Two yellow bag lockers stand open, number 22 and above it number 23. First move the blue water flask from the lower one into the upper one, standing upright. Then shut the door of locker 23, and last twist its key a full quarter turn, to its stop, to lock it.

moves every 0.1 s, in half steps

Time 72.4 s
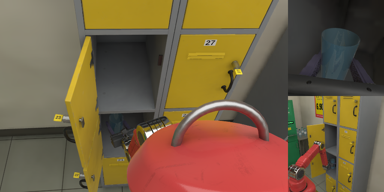C552 R480804446458534584590500544068

R513422414500488500500
R511422415500488500500
R511420417500490500500
R512418419500490500500
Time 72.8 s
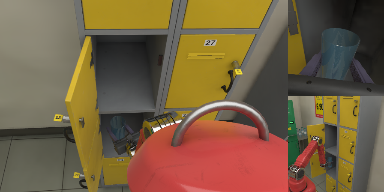C552 R483788429452535581586500551068

R510416419501492502500
R510414424501492502500
R507408429500492500500
R508402441500494500500
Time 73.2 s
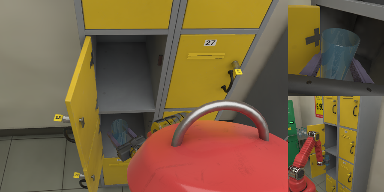C552 R485771413448534578583500555068

R508396454500496500500
R507390467
R505386479
R504386488
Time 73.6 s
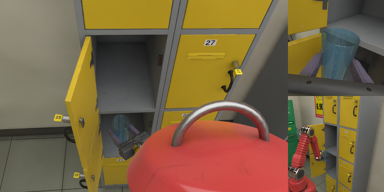C552 R486749406447534577582500557068

R504386499500502500500
R504386509500506500500
R502388523500508500500
R502400546500508500500
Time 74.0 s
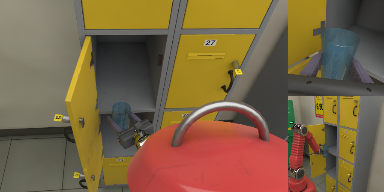C552 R487727408449534579584500554068

R501418570500510500500
R501448594500512500500
R501474604503514501500
R502496613503514501500
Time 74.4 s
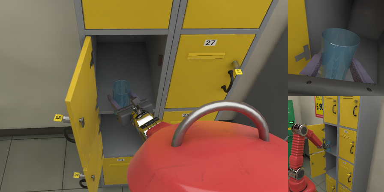C552 R487715425455535582588500548068

R504506612502514499500
R507514610500512500500
R509514603500512500500
R510514584502510499500
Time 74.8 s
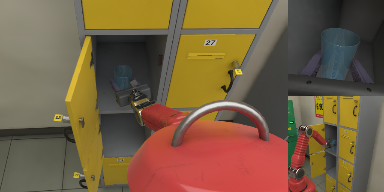C552 R488718448462535586592500540068

R509510559502508499500
R507504531
hold
hold
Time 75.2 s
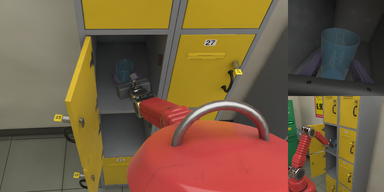C552 R490719456466534588593500537068

hold
R499508498
R500516500
R500518500
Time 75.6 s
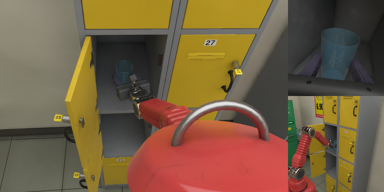C552 R490721456466534588593500537068

R500510500500500500530
R499504498
hold
hold
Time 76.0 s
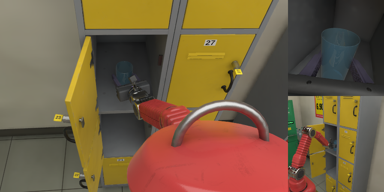C552 R489722456466534588593500537070

hold
hold
hold
hold
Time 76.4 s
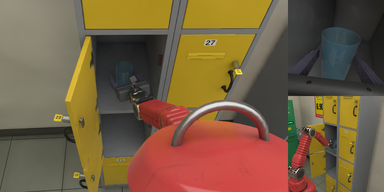C552 R489723456466534588593500537098

hold
hold
R510486475497500499500
R519474448492500496500
R528458426490500495500
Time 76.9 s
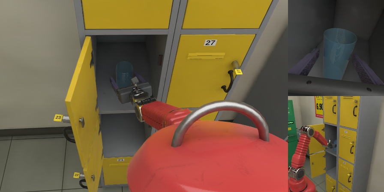C552 R492720449466537586593500537098

R527450419488502496500
R521428419487502499500
R509412426485500501486
R502400437487500505500
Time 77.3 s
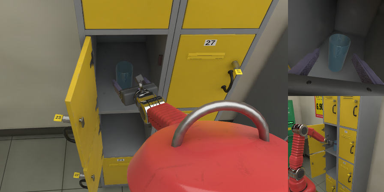C552 R495705434467545583593502536098

R494396445487502505474
R490392450487506505500
R487390454489508504464
R486390456491510505500
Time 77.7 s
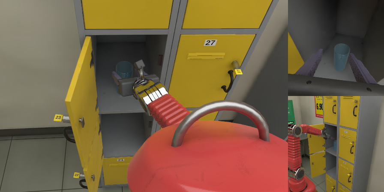C552 R494683424468550581594509532073

R482390458493512505470
R482390458495514504500
R480392458495516504476
R479392456498516505500
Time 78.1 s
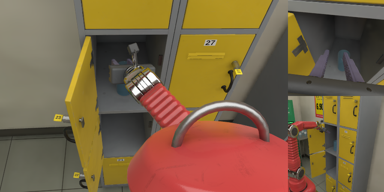C552 R490661415475552582597513521037

R477394455500518504491
R474394454501518504500
R468396454501520504500
R458402452502520506500
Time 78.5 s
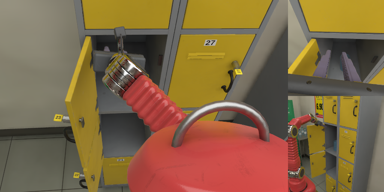C552 R484640405485551585598516508032

R447412449503520507500
R430428449503518507500
R416442448502518506500
R406462448502518506500
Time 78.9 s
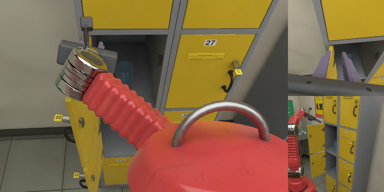C552 R469626394494549587598520495032

R403478447503518507500
R403500447503520507500
R411522444502522506500
R431550441500526504500
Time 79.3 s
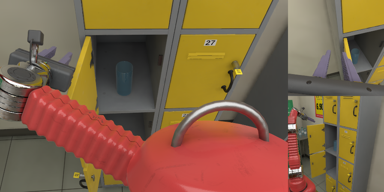C552 R451628383505548587595525481032

R456566440497528503500
R483564449496526501500
R503552463496520500500
R509528479496512501500
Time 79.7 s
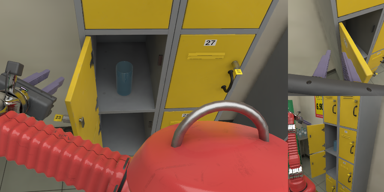C552 R448640373519551584590525465032

hold
hold
hold
R515516490497508499500
R533532479496514500500
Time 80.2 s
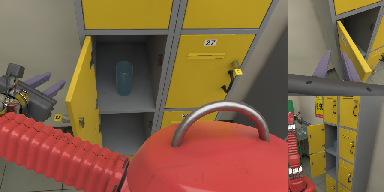C552 R449642372521552583589525462032

R546538474494516502500
R555530477493514505500
R568522487493512509500
R582512497495508515500
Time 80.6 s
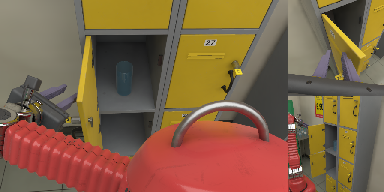C552 R460649368527556579584526452032

R593502510494504519500
R599498518495500521500
R599496529498498522500
R595494537500496523500
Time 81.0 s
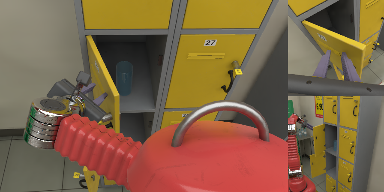C552 R479650372519561577579537451032

R592496545501494525500
R589500550503494525500
R587504555505496524500
R582508559507496523500
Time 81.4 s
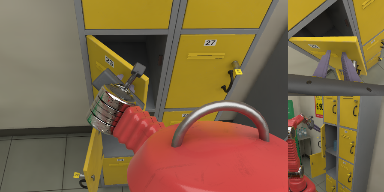C552 R498650382505561579573552455032

R575512564508496522500
R565512570511496524500
R553512578513498523500
R542510583514498525500
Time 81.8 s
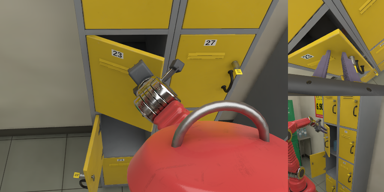C552 R511653396493556583564566461033

R527508584514498525500
R519504580513498523500
R511502569511498519500
R507498553510500515500
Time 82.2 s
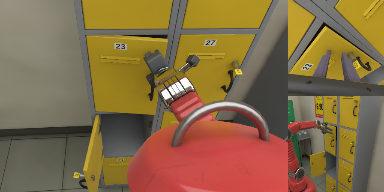C552 R516654412483547587552579468032

R503496531508500510500
hold
hold
hold
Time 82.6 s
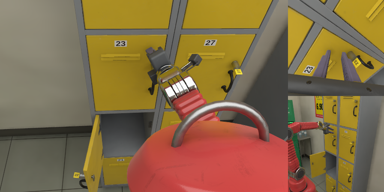C552 R516654416481543588549582471032

R503498497505500507500
R507498491510498515500
R510496475515498524500
R512496457518498530500
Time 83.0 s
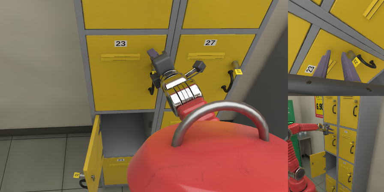C552 R518654414477535591541588476032

R512504442520500531500
R512514440520502531500
R510532447519506529500
R509546460517508528500
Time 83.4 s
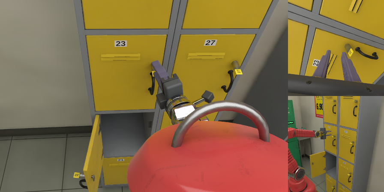C552 R520657402472517594521597489032

R511556477514512525500
R507552491512514521500
R505538507508512516500
R502526512506510511500
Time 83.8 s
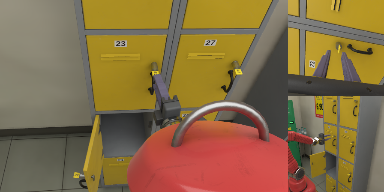C552 R522667400479505598505600496032

R500512511
R500502504501504502500
R500496500
R499498498500500500500
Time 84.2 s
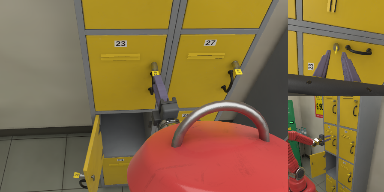C552 R522669401482503598502600498032

R500498500
hold
R500498504500500500494
R498498522501506502500
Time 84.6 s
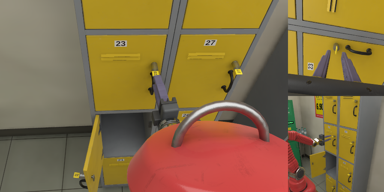C552 R522669401482503598502600498032

R497498544503510503490
R497500555503512503500
R497500548503512503500
R498498529503508501500
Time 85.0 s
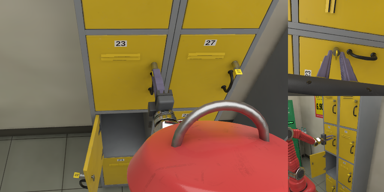C552 R521669411489501599500600499022

hold
hold
R500498500500500500478
R500498500
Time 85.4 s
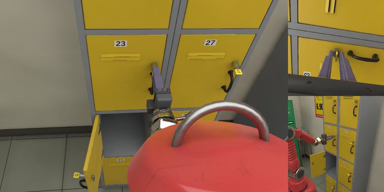C552 R521669412491500600500600500014

hold
hold
hold
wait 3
R499492498
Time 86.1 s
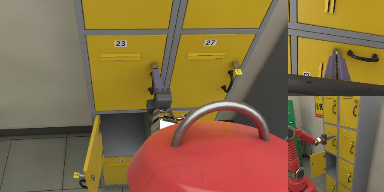C552 R521669412490500600500600500003

hold
hold
R500492500
hold
R500492500502500495500
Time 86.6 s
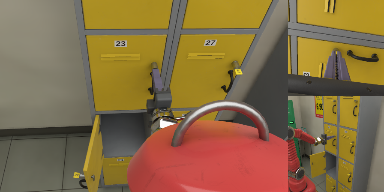C552 R521669412491501600501600499003

R499492498506500470500
R499492498509500439500
R500492500511498415500
R500492500511498404500
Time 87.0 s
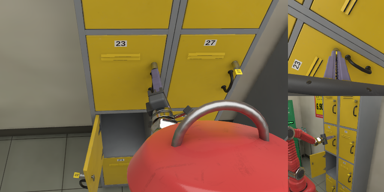C552 R521669412490501600545589504003

R499492498511500400500
R501492497513500399500
R500492500511498400500
R500492500512498401500
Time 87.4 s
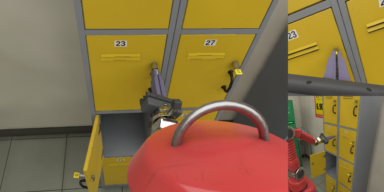C552 R521669412490501600592538509003

R501492497512500412500
R501492497510500430500
R500492500507500450500
R500494500504500466500
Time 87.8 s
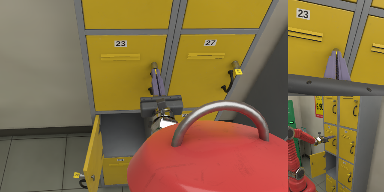C552 R521669412490501600599493510003

R500494500506500481500
R501494497504500492500
hold
R502496499502500499500
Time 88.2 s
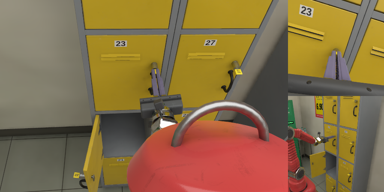C552 R521669412491501600599487509003

hold
R502496499502500499523
hold
hold
hold
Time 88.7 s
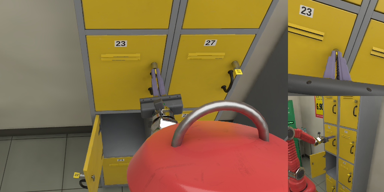C552 R521668412491500600599487509009

hold
hold
R499500498500500500515
R499498485
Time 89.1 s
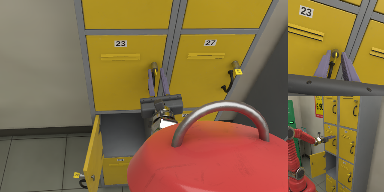C552 R521669412491500600599487509035

R502496465496500500523
R505490440494498500500
R505484423494496500523
R504480415494496502500
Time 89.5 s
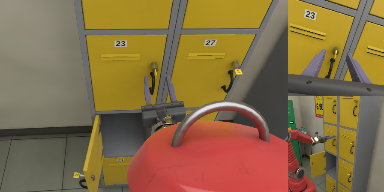C552 R522667401489503599599487511066

R503478416494494502514
R500480427496494501500
R500486444498494501500
R501492468
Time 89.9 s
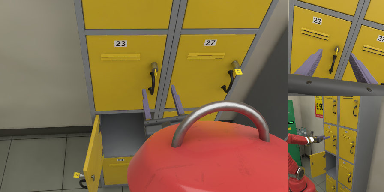C552 R522664386486505599598489515080

R501494487
hold
hold
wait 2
R500500500
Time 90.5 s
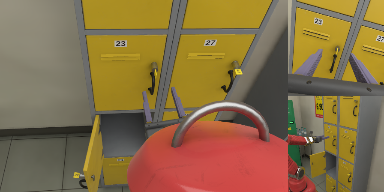C552 R522663385485505599598489515080

hold
hold
hold
hold
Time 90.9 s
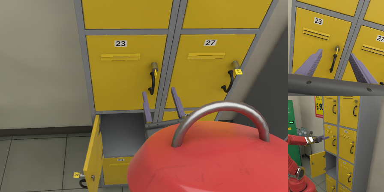C552 R522663385485505599598489515080

hold
hold
hold
hold
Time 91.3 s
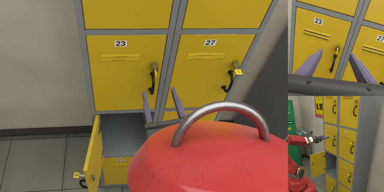C552 R522663385485505599598489515080

done
